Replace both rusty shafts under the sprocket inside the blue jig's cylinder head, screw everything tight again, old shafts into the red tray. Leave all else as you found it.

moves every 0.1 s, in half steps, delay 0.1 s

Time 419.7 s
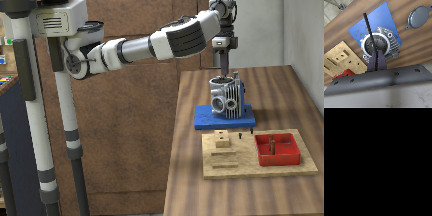C518 R543620691500600500546500589004e509569609

R500500500500616502500e493468505
R500500500500616500500
R500500500498614500500e491466504
R500500500500614500500e497488503
R500500500500616500500
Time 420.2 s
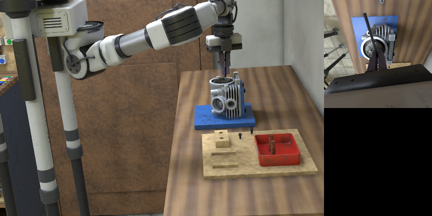C518 R543620691500600500600500491004e506561610

R500500500500616500500
R500500500500614500500e504510501
R500500500500614500500
R500500500500616500500e500504498
R500500500500616500500e500500500
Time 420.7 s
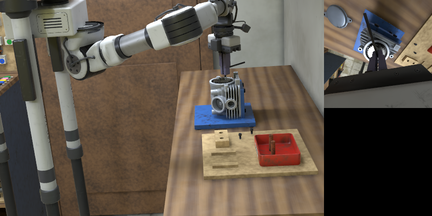C518 R543621691500600500539500408004e506561610

R500500500500614500500
R500500500500614500500e500504498
R500500498500616500500
R500500500500616500500e498500498
R500500500500616498500e500504498
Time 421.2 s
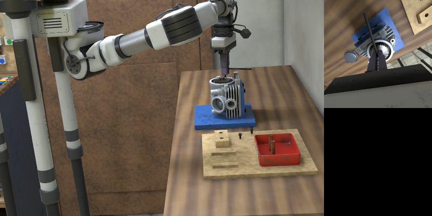C518 R543621691499600500437500422004e506561610

R500500500500614498500
R500500500500606500500
R500494500500568500500
R500488500500516500500e495484503
R500490500500456500500e502502500
